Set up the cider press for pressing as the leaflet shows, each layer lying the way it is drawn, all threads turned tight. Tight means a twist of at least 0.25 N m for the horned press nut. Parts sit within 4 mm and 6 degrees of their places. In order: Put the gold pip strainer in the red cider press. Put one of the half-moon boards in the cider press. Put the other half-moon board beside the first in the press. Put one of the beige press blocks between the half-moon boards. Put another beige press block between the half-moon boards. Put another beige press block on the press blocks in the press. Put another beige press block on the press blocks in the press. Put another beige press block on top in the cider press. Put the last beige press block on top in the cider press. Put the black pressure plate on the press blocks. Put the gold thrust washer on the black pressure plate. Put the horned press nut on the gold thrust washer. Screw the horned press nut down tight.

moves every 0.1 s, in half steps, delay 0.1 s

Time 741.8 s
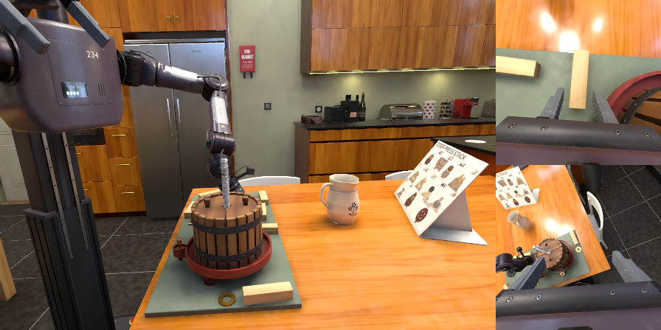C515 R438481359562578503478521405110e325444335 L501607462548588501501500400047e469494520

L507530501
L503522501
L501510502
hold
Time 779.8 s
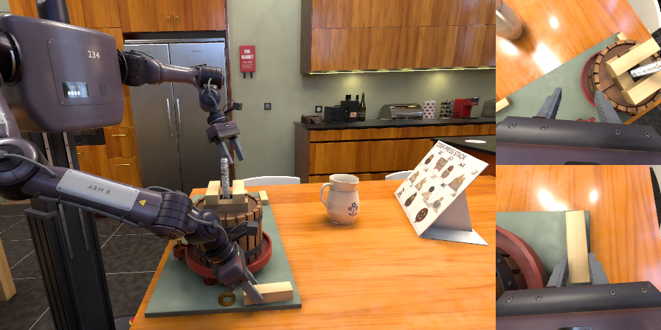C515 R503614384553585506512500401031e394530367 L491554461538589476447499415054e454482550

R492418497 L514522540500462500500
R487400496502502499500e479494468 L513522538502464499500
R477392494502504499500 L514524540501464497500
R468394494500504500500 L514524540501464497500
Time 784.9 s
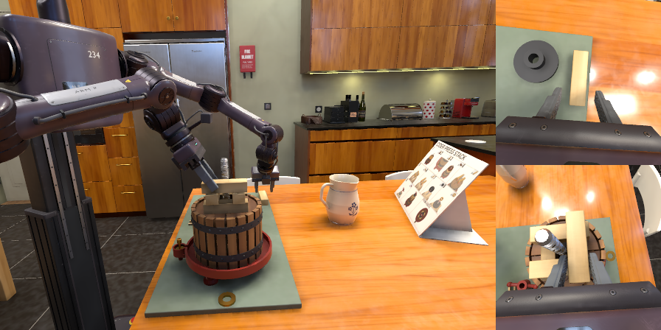C515 R478557414554584502503500400040e400509351 L515603527497587548600500506054e464503526

hold
hold
R490476498e509480495 L496516505
R481454494500498500514e514456488 L496534509
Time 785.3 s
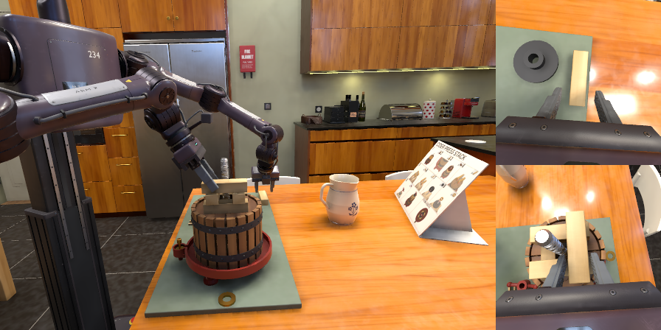C515 R478557414553585502503500400040e401509351 L516604527497587548600500506054e464503526

R479442473500490500500e499432462 L497540511
R480448449499482503500e476416436 L496536509
R487480432500472504500e451432431 L495528507
R496518428500466504500e436472441 L496520505500500500460
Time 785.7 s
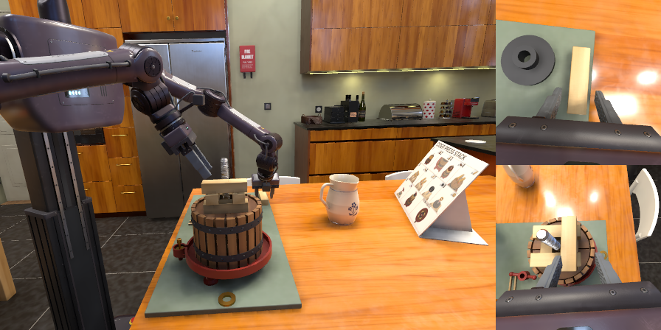C515 R475546407552585506513499401054e399495343 L515613530497587548600500506054e463507522

R503552431501466502500e437506461 L496510502499500498460
R506572438501466502500 L497502499499500498460
R507584449499468503500
R509588457499470503500 L496498502500500500460
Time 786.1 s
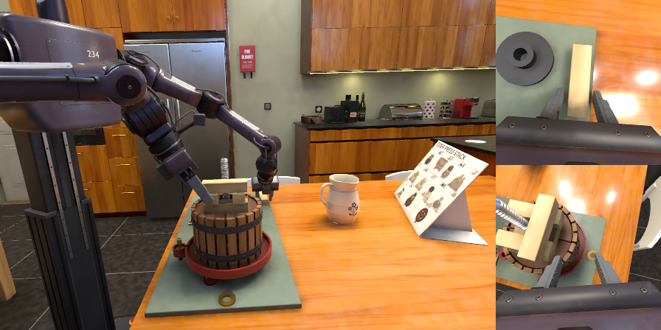C515 R476559392546586519538500408054e386494333 L515615530497588548600500506040e463509520

R508592464499468503500 L496498502500500500467
R512594471498466501500
R513596477498466501500
R514594484498466501500
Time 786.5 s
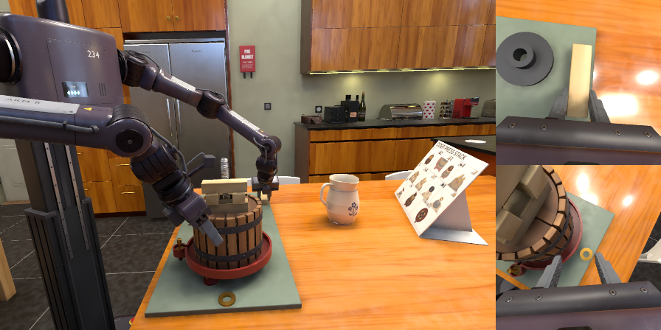C515 R479580385538588529560500420054e385499334 L515615530497588548600500506031e463509520

R514592488496466502500
R516584492496468502500 L497492499
R511564494498476501500 L497472499
R505542497497484499500 L495444498
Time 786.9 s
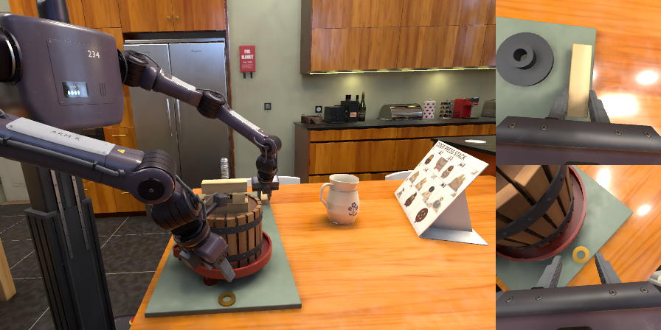C515 R483600383528589536578501437054e395504343 L516614530497588548600500506031e463509521

R499520498 L491416491500506500500
L489404483500516500500
L485412472502526499500
L482430460503534501500e503456523
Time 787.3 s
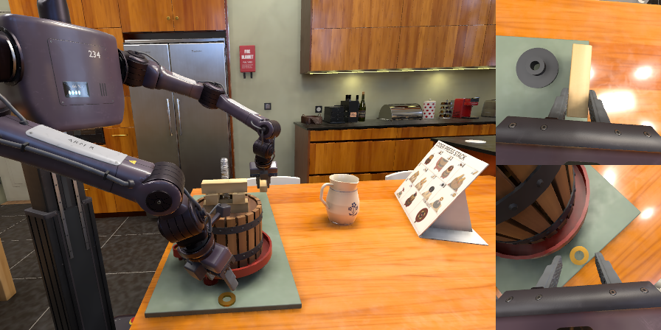C515 R483604383527589537581500441054e398506347 L514596528502588548600499497031e462500532

R499498498 L480442452501538502500e507450514
L477446447501538502500e506458508
L473448440501536502500e509460500
L471448432500536500500e516452487
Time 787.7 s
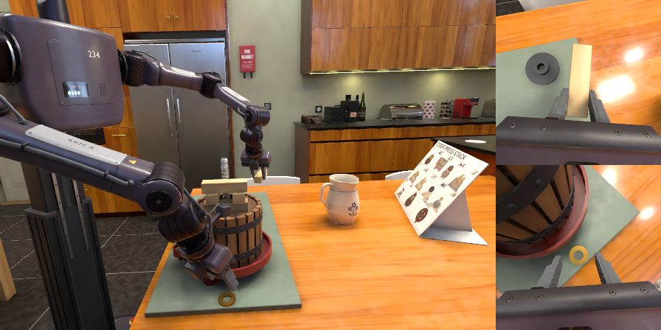C515 R484604382527589537581500441054e398506347 L510584517515587546595500469031e462490538

L467450423500538500500e521446476
L465452415500538500500e524450463
L465454410500538500500e526450455
L463458407500538500500e527452443
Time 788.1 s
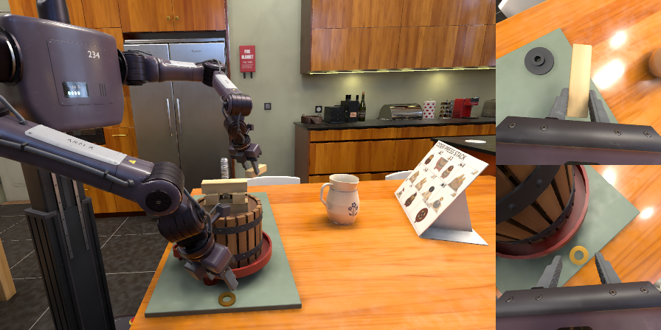C515 R483604382527589536581500441054e398506347 L504575502527588540584499446031e466478534

L462460405501538502500e524454438
L462460405500536500500e522448425
L461462403500536500500e518440417
L461464403500538500500e509434410
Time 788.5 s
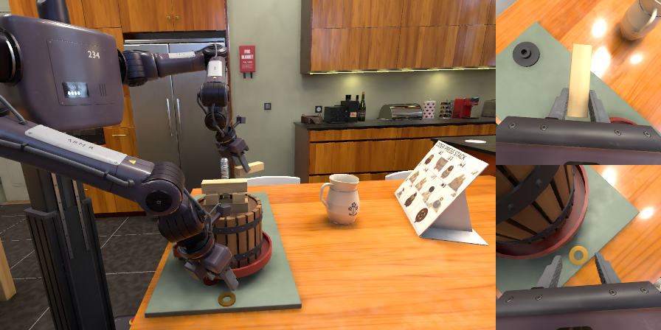C515 R484604382527589536581500441054e398506347 L495565478538587530562500422031e470467521

L463466402500538500500e500436405
L464468404500538500500e496452419
L464468404500538500500e493468429
L464470404500538500500e485464424
